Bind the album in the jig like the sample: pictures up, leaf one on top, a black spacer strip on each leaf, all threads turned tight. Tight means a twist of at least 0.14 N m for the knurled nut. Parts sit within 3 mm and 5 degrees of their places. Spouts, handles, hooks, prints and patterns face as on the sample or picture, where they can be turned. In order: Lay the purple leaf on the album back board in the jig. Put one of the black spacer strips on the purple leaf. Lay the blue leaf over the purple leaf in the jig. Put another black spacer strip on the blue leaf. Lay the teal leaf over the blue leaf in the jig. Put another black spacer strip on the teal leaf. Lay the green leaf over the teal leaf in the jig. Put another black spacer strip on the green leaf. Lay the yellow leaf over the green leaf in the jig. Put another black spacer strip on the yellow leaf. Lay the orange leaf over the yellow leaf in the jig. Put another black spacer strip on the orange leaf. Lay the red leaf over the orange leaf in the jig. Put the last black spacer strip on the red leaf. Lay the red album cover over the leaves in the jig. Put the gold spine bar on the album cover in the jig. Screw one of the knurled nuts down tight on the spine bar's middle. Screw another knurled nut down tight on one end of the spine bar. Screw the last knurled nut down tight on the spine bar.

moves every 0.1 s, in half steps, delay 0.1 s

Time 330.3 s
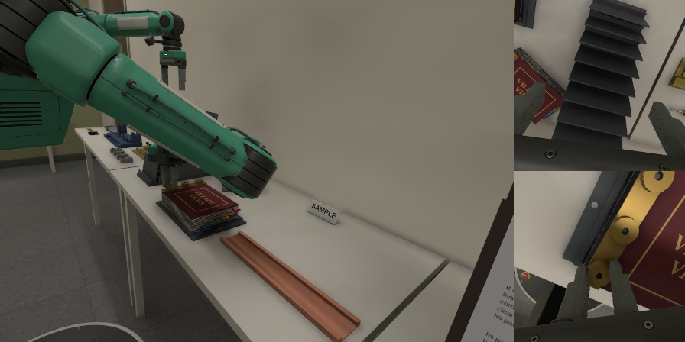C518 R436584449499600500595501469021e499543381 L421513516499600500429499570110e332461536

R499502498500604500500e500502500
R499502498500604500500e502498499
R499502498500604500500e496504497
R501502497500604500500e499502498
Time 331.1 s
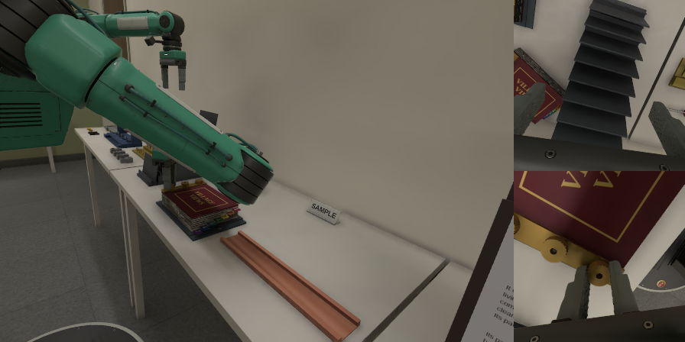C518 R436584449499600500475500403021e496548380 L421513516499600500429499570110e332462536

hold
hold
R499498498
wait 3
R499498498500500500510
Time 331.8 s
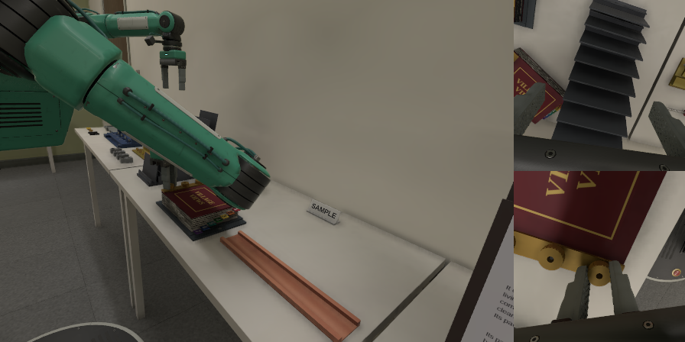C518 R436584449499600500465500406021e495549379 L421513516499600500429499570110e332461536

R499498498500500500508
hold
hold
R501500497500498500500
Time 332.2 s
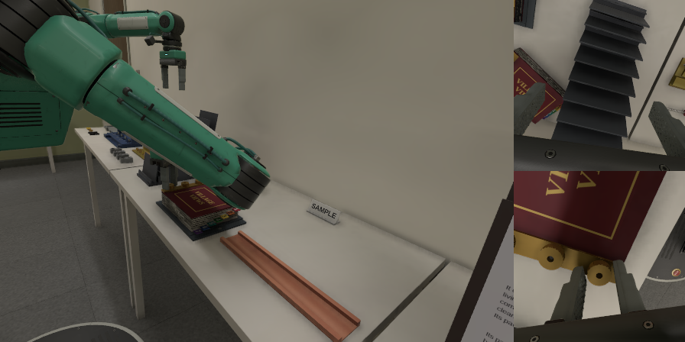C518 R436584449499600500465500406029e495549379 L421513516499600500429499570110e332461536

R501500497500464500500
R498500496500422500500
R499500498500402500500
R501500497500398500500
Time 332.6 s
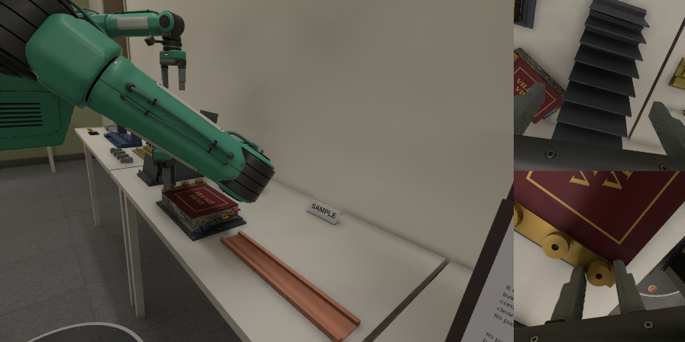C518 R436584449499600500502500400029e497546380 L421513516499600500429499570110e332461536

R501498497500396500500
R499498498502396499500
R499498498500396500500
R499498498500396500500
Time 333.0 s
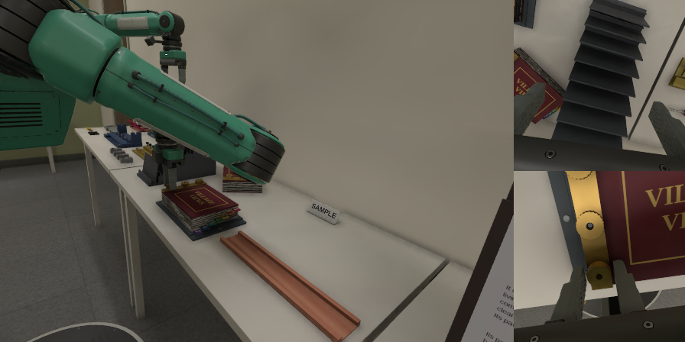C518 R436584449500600500572500431029e502537383 L421513516499600500429499570110e332461536

R499498498500396500500
R499498498500396500500
R499498498501396502500
R499498498500396500500e513458514
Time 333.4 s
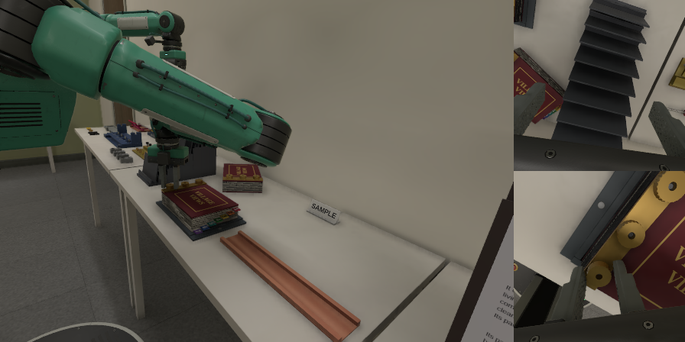C518 R436584449500600500600500503029e505529386 L421513516499600500429499570110e332461536

R499498498500398500500
R499498498500398500500
R499500498500396500500
R499498498500396500500
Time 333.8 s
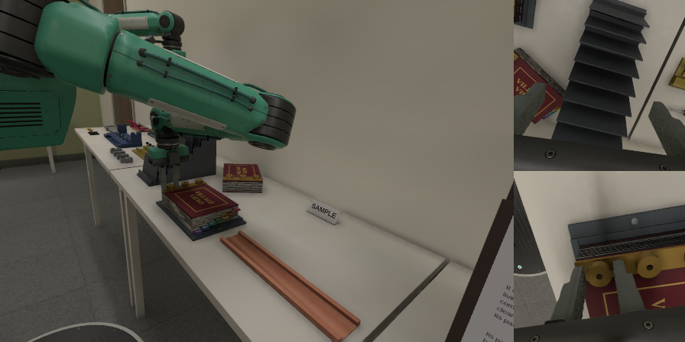C518 R437584449500600500569500572029e508520389 L421513516499600500429499570110e332461536

R499498498500396500500
R499498498500396500500
R501498497500396500500
R499498498500396500500
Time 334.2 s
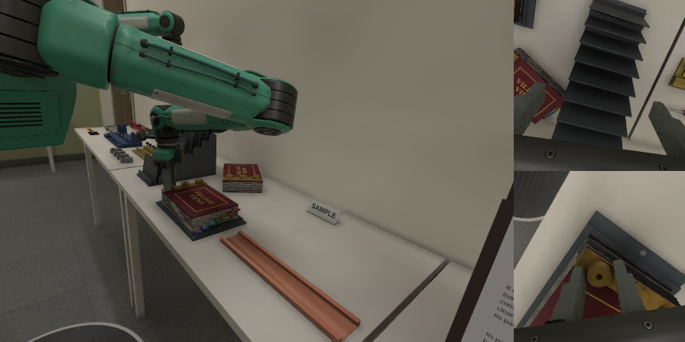C518 R436584449499600501498499600029e509513392 L421513516499600500429499570110e332461536

R499498498500396500500
R499498498499396498500
R499498498499396498500
R499498498500396500500
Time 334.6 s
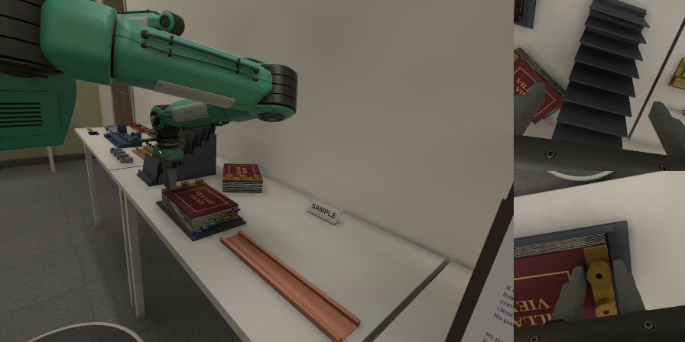C518 R436584449500600500428500569029e509506395 L421513516499600500429499570110e332461536

R499498498500396500500
R499498498500396500500e497462517
R499498498500396500500
R499498498500400500500
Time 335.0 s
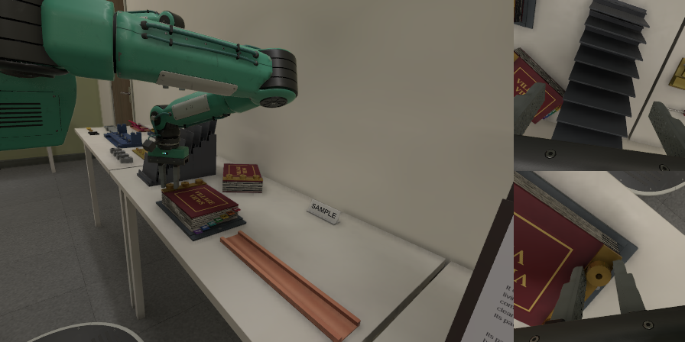C518 R436584449499600500401499488029e508497399 L421513516499600500429499570110e332462536

R501498497500432500500
R501498497499472498500
hold
R499500498500500500471
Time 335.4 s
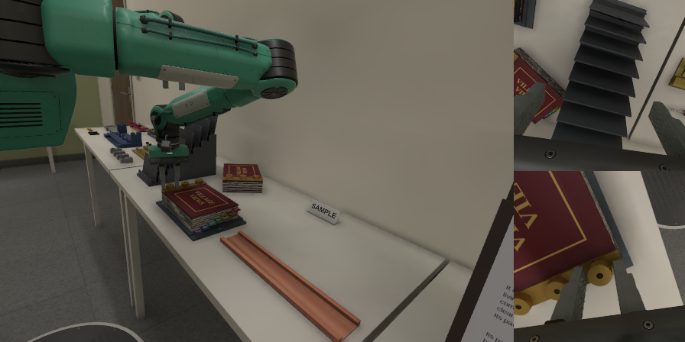C518 R437584449500600500409500458029e508495400 L421513516499600500429499570110e332461536

hold
hold
hold
R499498498500504500500
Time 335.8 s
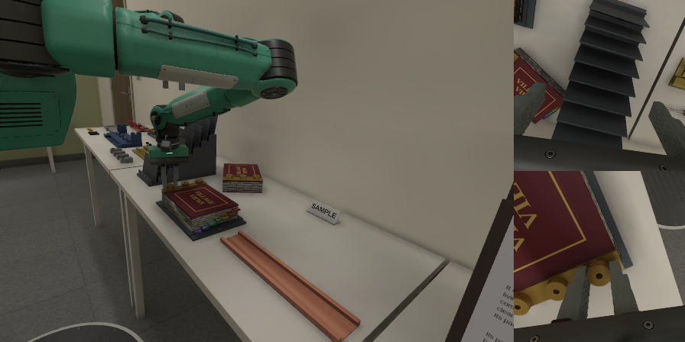C518 R436584449499600500409499458021e508495400 L421513516500600500429499570110e332461536

R499498498500536500500
R499498498500578500500
R499498498500602500500
R499498498500606500500
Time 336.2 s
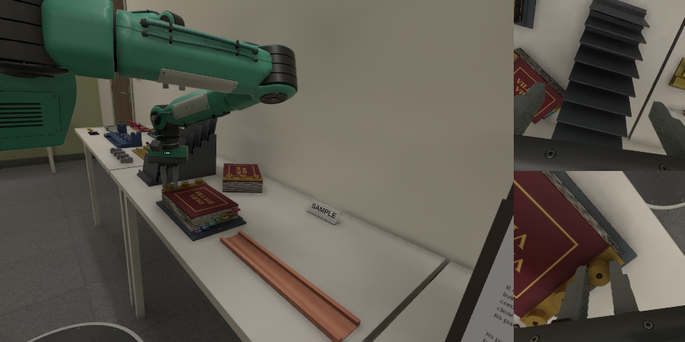C518 R437584449499600500400499506021e509499398 L421513516499600500429499570110e332462536

R499498498500606500500
R498498496502606499500
R498498496502606499500
R499498498500606500500e502528486
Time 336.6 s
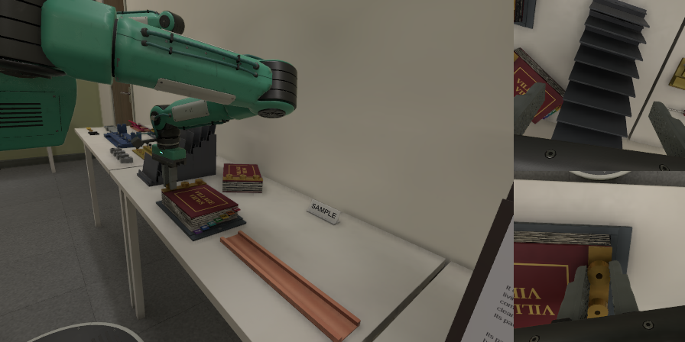C518 R436584449500600500427500569021e509505396 L421513516499600500429499570110e332461536

R499498498501608502500
R499498498500606500500
R499498498500606500500
R499498498503606501500
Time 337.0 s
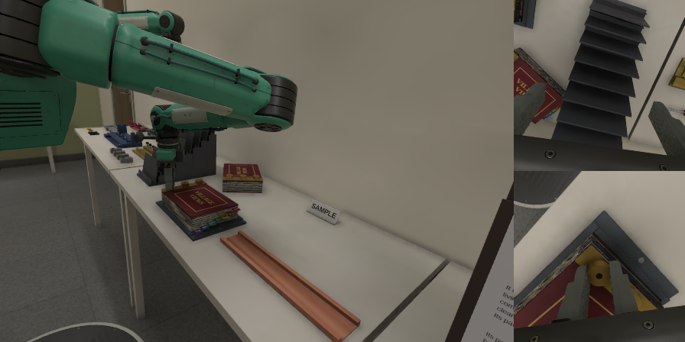C518 R436584449500600500499500600021e509512393 L421513516499600500429499570110e332461536

R498498496500606500500
R498500496500606500500e496532486
R499500498502608499500
R501500497500606500500
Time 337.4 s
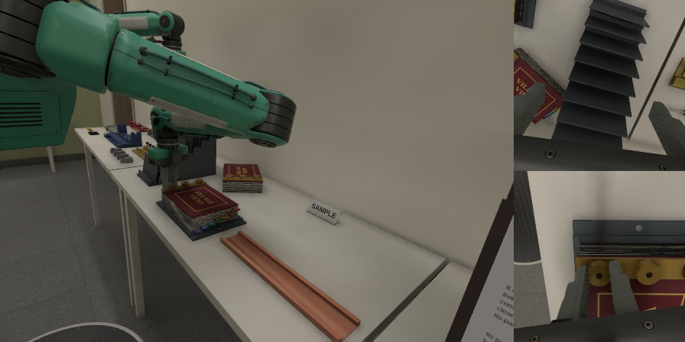C518 R436584449499600500572501570021e508519390 L421513516499600500429499570110e332461536

R501500497500606500500
R499500498502606499500
R498500496502606499500e490534487
R498500496500604500500
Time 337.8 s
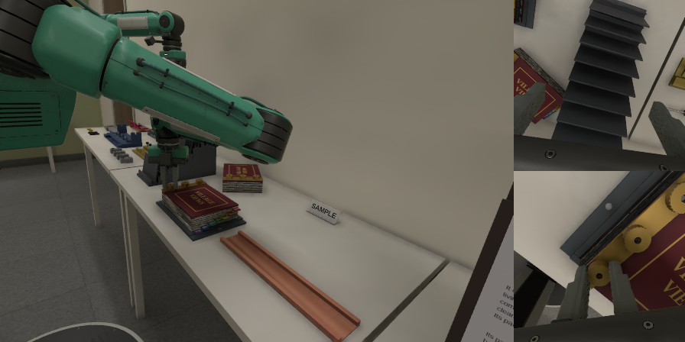C518 R437584449499600500600501497021e506527387 L421513516499600500429499570110e332461536

R498500496500606500500
R498500496500608500500
R498500496500606500500
R499500498500606500500e483536488
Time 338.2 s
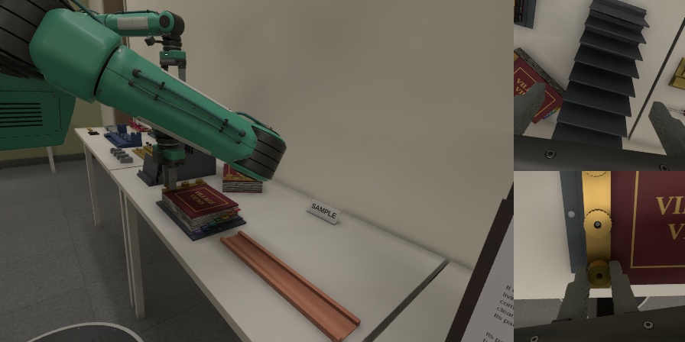C518 R436584449499600500568501426021e503536384 L421513516499600500429499570110e332461536

R501500497500606500500
R501500497500606500500
R500500496500606500500
R500500496500604500500
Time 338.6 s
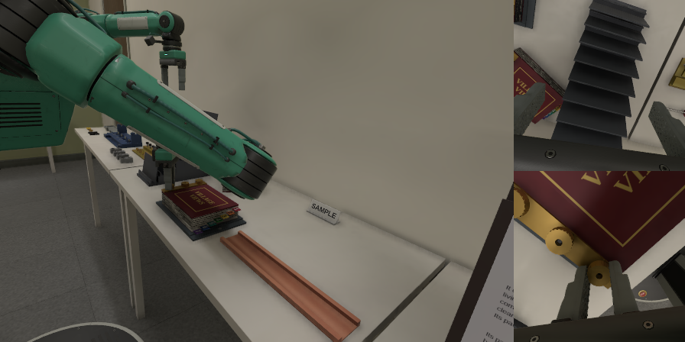C518 R436584449499600500494500400021e498544381 L421513516500600500429499570110e332462536

R500500496500570500500
R500500496500528500500
hold
hold
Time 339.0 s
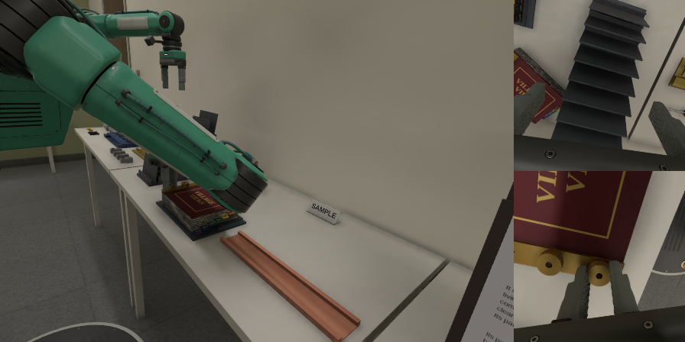C518 R436584449499600500454500411021e494551379 L421513516500600500429499570110e332461536

R501498497500500500500
hold
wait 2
R501498497500498500510
R501498497500498500508
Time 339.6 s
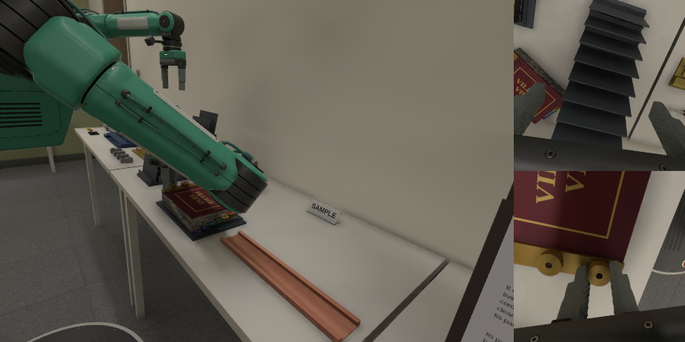C518 R436584449499600500453500412021e494551379 L421513516500600500429499570110e332462536

hold
hold
R496500497500490500500
R498500496500452500500
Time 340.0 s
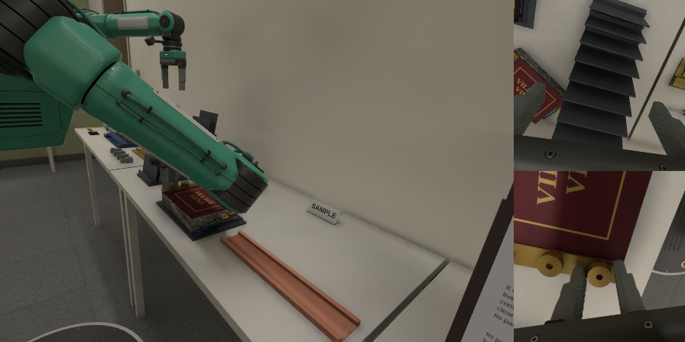C518 R437584449499600500454500411029e494551379 L421513516499600500429499570110e332462536

R499498498500414500500
R500498500500398500500
R499498498500396500500
R501498497500398500500
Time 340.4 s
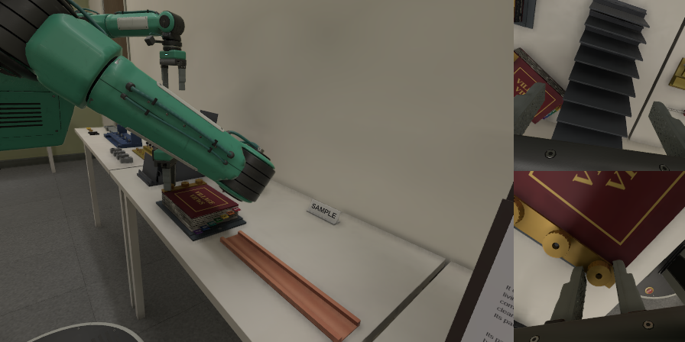C518 R436585449499600500507500400029e498544381 L421513516499600500429499570110e332461536

R501498497500396500500
R499498498500396500500
R499498498501396502500
R499498498501396502500
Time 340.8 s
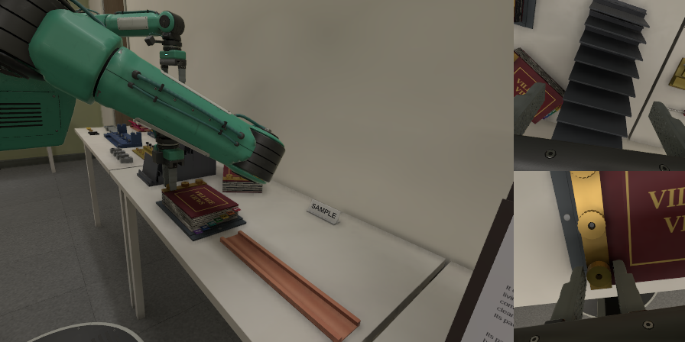C518 R436585449500600500575500434029e503536384 L421513516499600500429499570110e332461536

R499498498500396500500
R499498498500396500500
R499498498500396500500e513460514
R499498498500398500500
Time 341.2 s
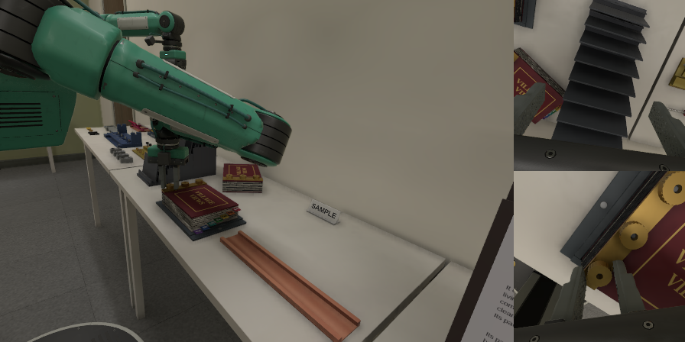C518 R436585449500600500600501506029e506528387 L421513516499600500429499570110e332461536

R499498498500396500500
R499498498500396500500
R500498500501396502500
R499498498500396500500
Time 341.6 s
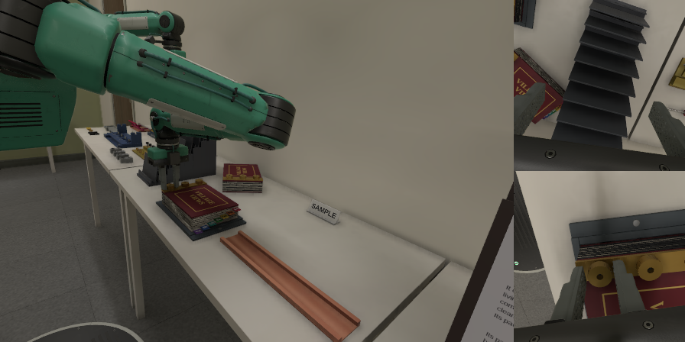C518 R436585449500600500566500575029e508520390 L421513516499600500429499570110e332461536

R501498497500398500500
R499498498500396500500
R499498498500396500500e503460516
R499498498500396500500
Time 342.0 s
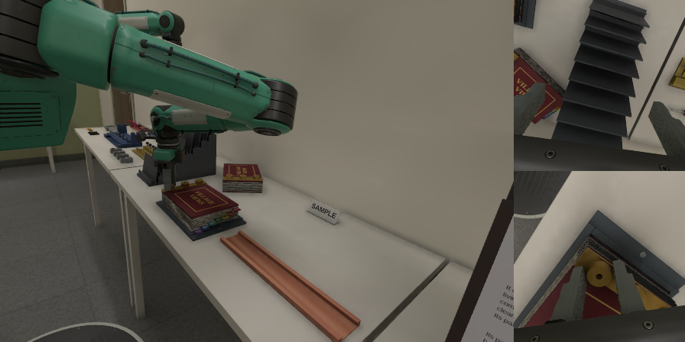C518 R436585449499600500494500600029e509513392 L421513516499600500429499570110e332461536

R499498498500396500500
R499498498500396500500
R499498498500396500500
R501498497499396498500
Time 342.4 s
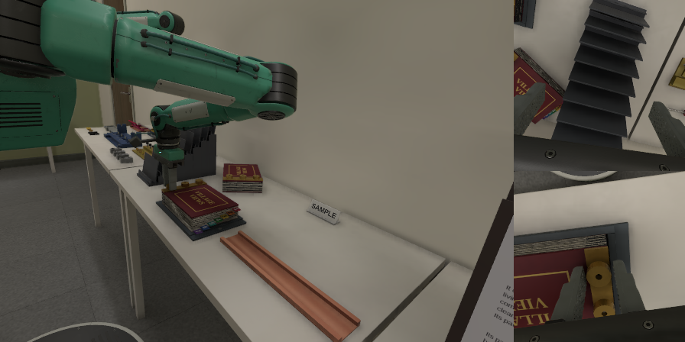C518 R436585449499600500425499566029e509505396 L421513516499600500429499570110e332461536

R499498498500396500500
R499498498500396500500
R499498498500406500500
R499498498500444500500
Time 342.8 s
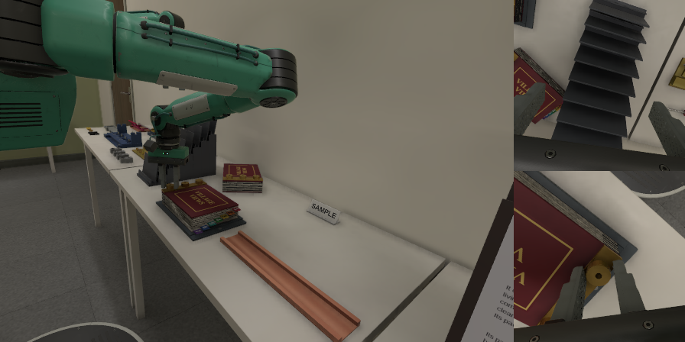C518 R436585449499600500400499494029e509499398 L421513516499600500429499570110e332461536

R501498497500482500500
R501500497
R501500497500500500471
hold
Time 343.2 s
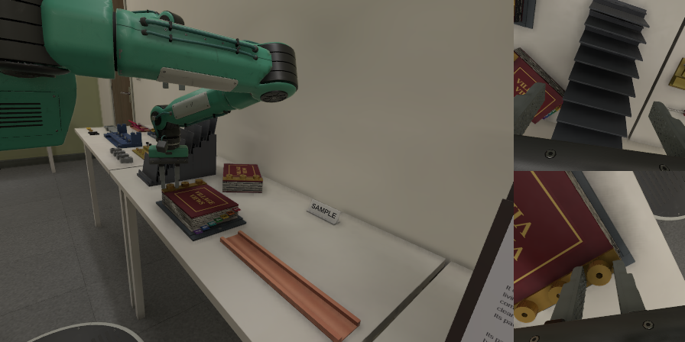C518 R437585449499600500405499469029e508497399 L421513516499600500429499570110e332461536

hold
R499498498
R499498498500510500500
R499498498500548500500
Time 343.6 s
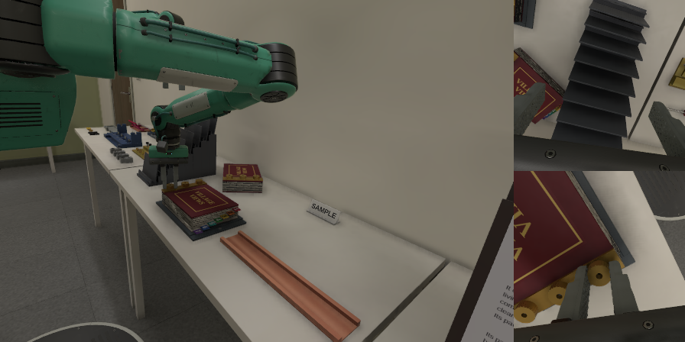C518 R437585449499600500405499469021e508497399 L421513516499600500429499570110e332461536

R499498498500586500500
R499498498500602500500
R498498496500604500500e500524491
R498498496500604500500
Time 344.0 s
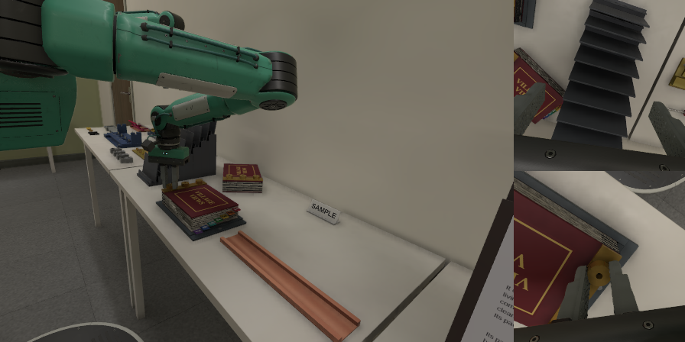C518 R437585449499600500403499523021e509501397 L421513516499600500429499570110e332461536

R498498496500604500500
R499498498500604500500
R499498498500604500500
R499498498500604500500
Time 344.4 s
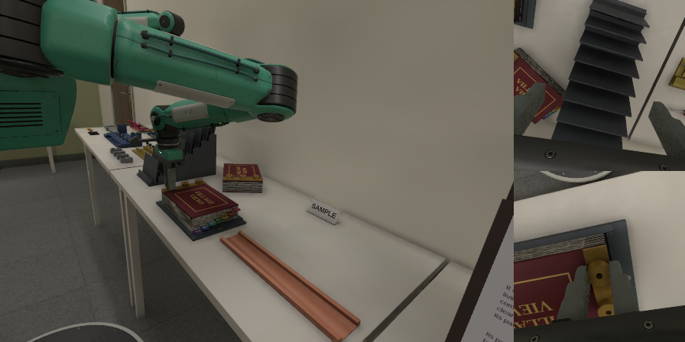C518 R437585449499600500447500585021e509508395 L421513516499600500429499570110e332461536

R499498498500604500500
R499498498500604500500
R498498496500606500500e497528488
R498498496500604500500
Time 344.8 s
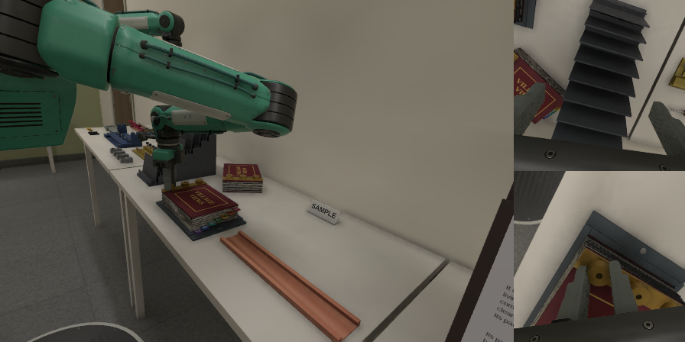C518 R437585449499600500523500597021e508515392 L421513516499600500429499570110e332461536

R499498498500604500500
R499498498500604500500
R499500498500604500500
R498500496500604500500
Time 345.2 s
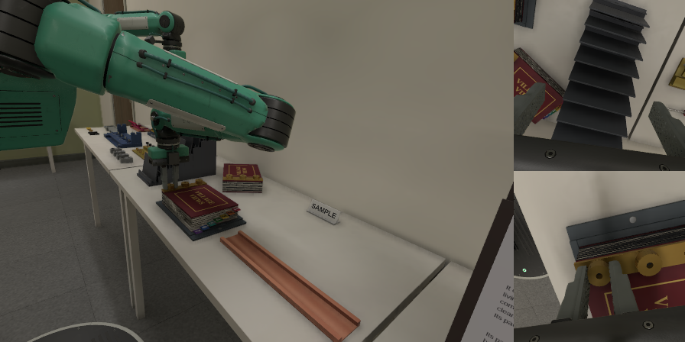C518 R437585449499600500585501553021e507522389 L421513516499600500429499570110e332461536

R498500496502606499500
R498500496500604500500e491532486
R499500498500604500500
R501500497500604500500
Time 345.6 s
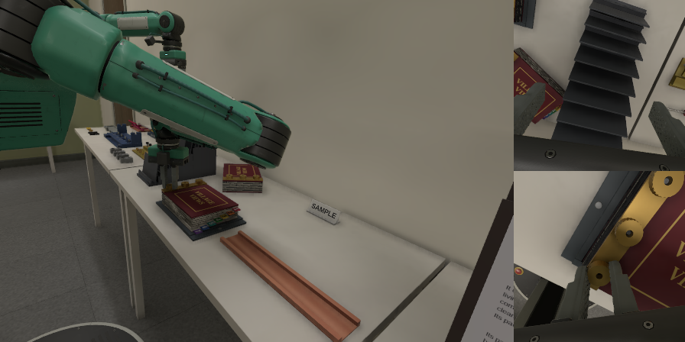C518 R436585449499600500597501477021e505530386 L421513516499600500429499570110e332461536

R499500498500604500500
R500500496500604500500
R500500496500604500500
R500500496500604500500
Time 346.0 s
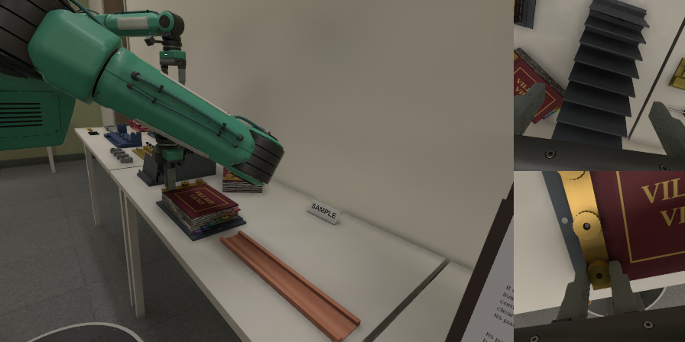C518 R436585449499600500553501415021e501539382 L421513516500600500429499570110e332461536

R501500497500604500500
R501500497500606500500e475538490
R500500496500596500500
R500500496500556500500
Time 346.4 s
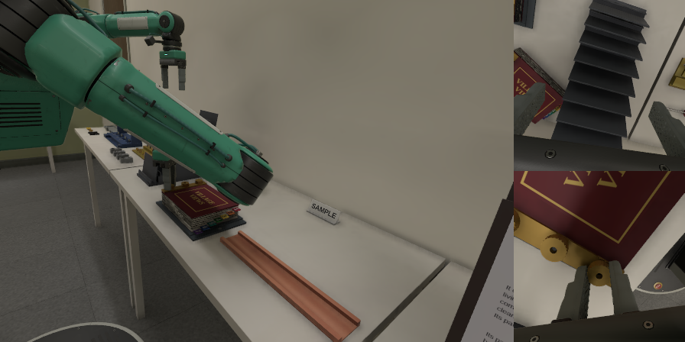C518 R436585449499600500477500403021e496548379 L421513516500600500429499570110e332462536

R500500496499518498500
hold
R500500496500500500500
hold
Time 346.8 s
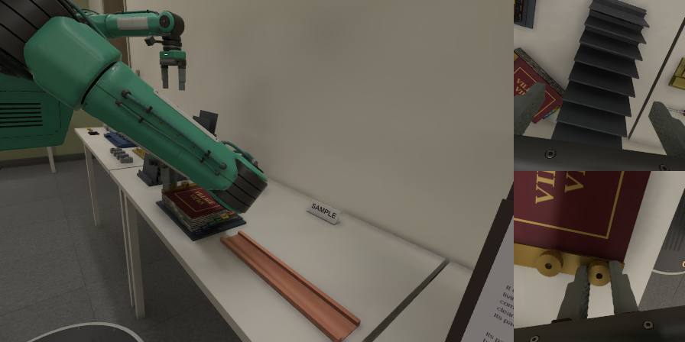C518 R436585449499600500453500412021e494551379 L421513516500600500429499570110e332462536

R501498497
hold
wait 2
R501498497500498500510
R501498497500498500508
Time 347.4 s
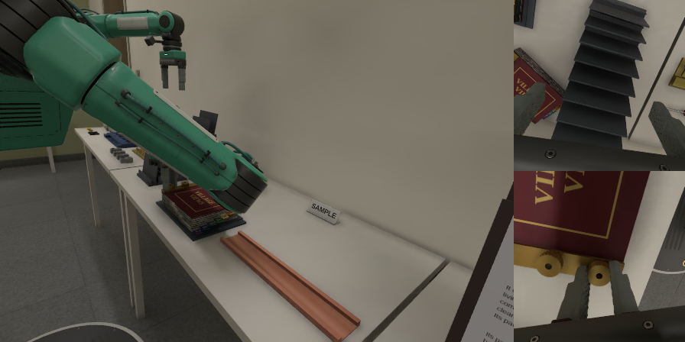C518 R436585449499600500452500412021e494551379 L421513516500600500429499570110e332462536

hold
hold
R497498499500494500500
R496500497500460500500
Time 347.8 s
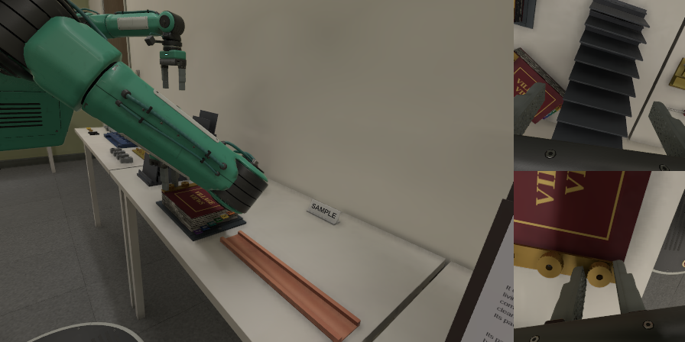C518 R437585449499600500453500412029e494551378 L421513516499600500429499570110e332462536

R498500496500420500500
R501498497500400500500
R502498499500396500500
R500498500500396500500
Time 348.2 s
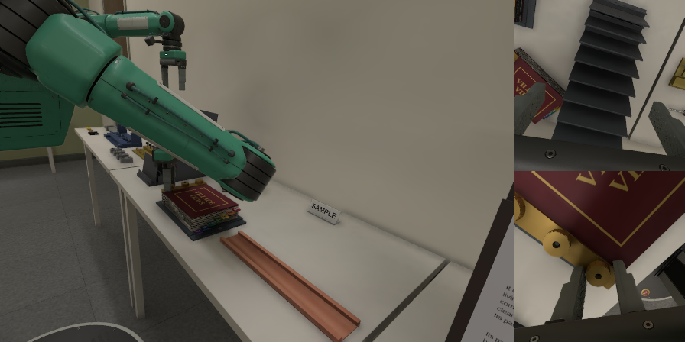C518 R436585449499600500510500401029e498545381 L421513516499600500429499570110e332462536

R499498498500396500500
R499498498500396500500
R499498498501394502500
R499498498501396502500
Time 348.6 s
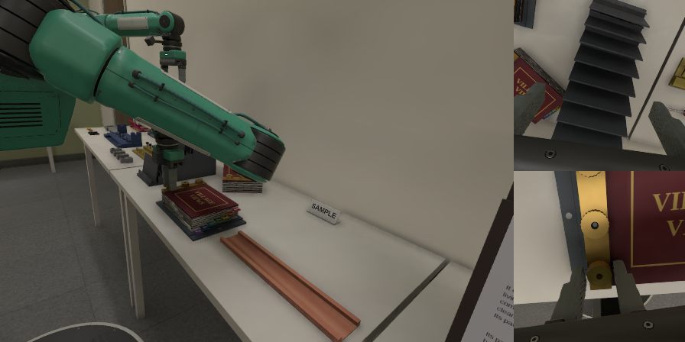C518 R436585449500600500578500437029e502536384 L421513516499600500429499570110e332462536

R501498497500396500500
R501498497500396500500
R499498498500396500500e514458516
R499498498500396500500
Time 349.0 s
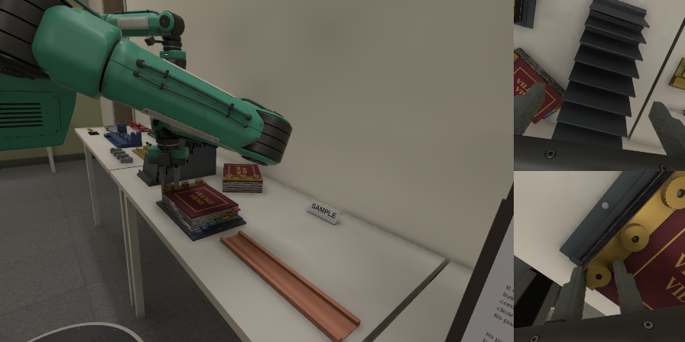C518 R437585449500600500599500511029e506528386 L421513516499600500429499570110e332462536

R499498498500396500500
R499498498500398500500
R499498498500396500500
R499498498500396500500
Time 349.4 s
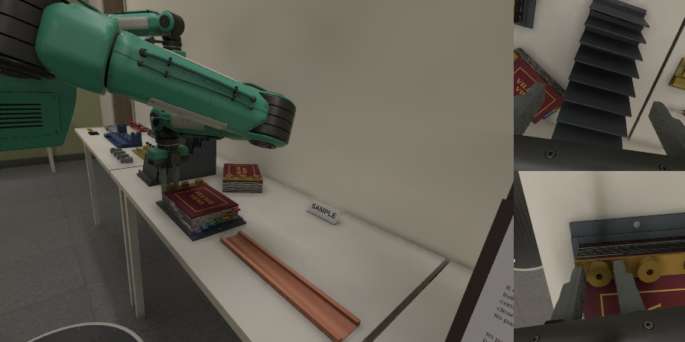C518 R436585449500600500563500578029e508520390 L421513516499600500429499570110e332462536

R499498498500396500500
R499498498500396500500
R499498498498396501500
R499498498498396501500
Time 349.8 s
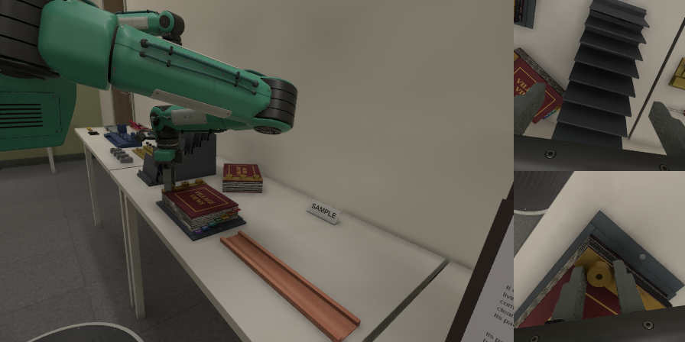C518 R436585449500600500490500599029e509513393 L421513516499600500429499570110e332462536

R500498500500396500500e502462514
R499498498500396500500
R499498498500396500500
R499498498500396500500
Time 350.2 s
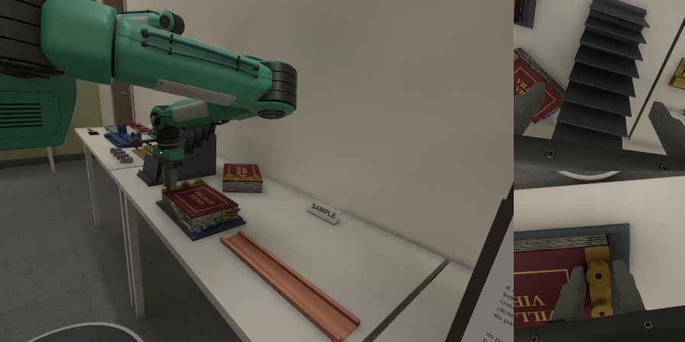C518 R436585449499600500422500563029e509505396 L421513516499600500429499570110e332462536

R499498498500396500500
R501498497500396500500
R499498498500402500500
R499498498500436500500
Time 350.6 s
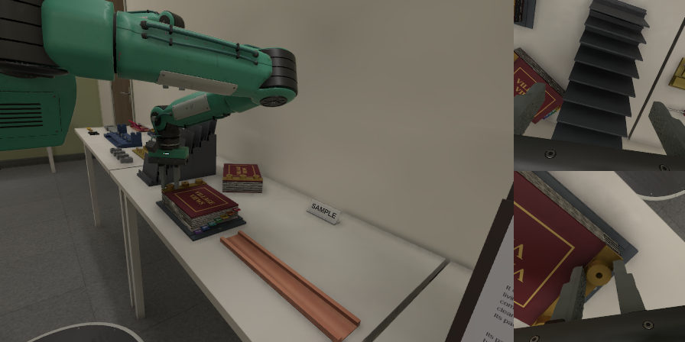C518 R436585449499600500402499481029e508498399 L421513516499600500429499570110e332462536

R499498498500476500500
hold
R500500496500500500471
hold
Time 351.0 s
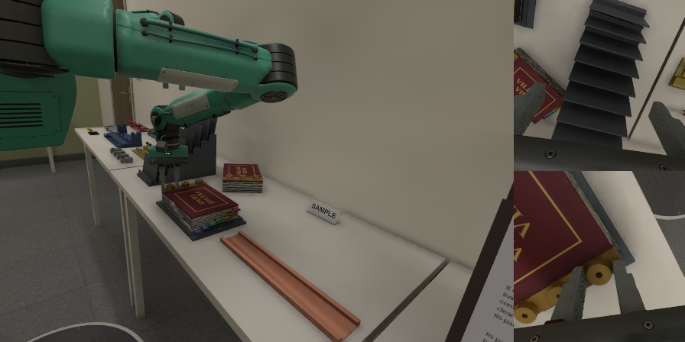C518 R436585449499600500404499471029e508497399 L421513516499600500429499570110e332462536

R499498498
hold
R499498498502504499500
R499498498502540499500
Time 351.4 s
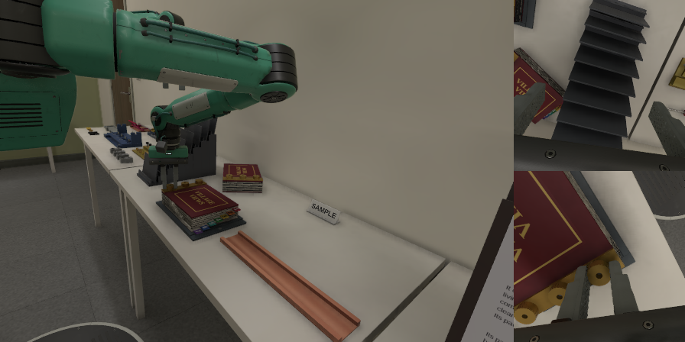C518 R436585449499600500404499471021e508497399 L421513516499600500429499570110e332462536

R499498498500580500500e503516492
R499498498500600500500
R499498498500604500500
R498498496500604500500
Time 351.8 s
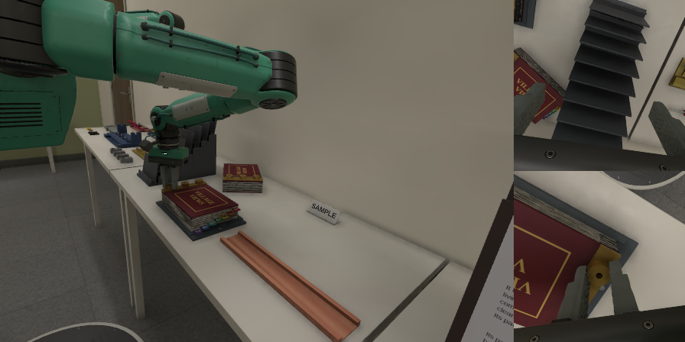C518 R436585449499600500404499529021e509500398 L421513516499600500429499570110e332461536

R498498496500604500500
R499498498500604500500
R499498498501604502500
R499498498501604502500
